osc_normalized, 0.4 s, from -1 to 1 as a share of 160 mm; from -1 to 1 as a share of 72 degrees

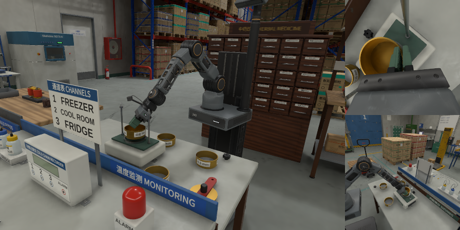R 643 -75 146, 58 -32 -75, -48 -88 1, 7. Base. Camera 1232 817 546, -67 -68 -31, -72 69 3

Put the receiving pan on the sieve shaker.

[-0.001, 0.004, -0.063, -0.006, -0.008, 0.000, 1.00, 0.000, 0.000, 0.000]
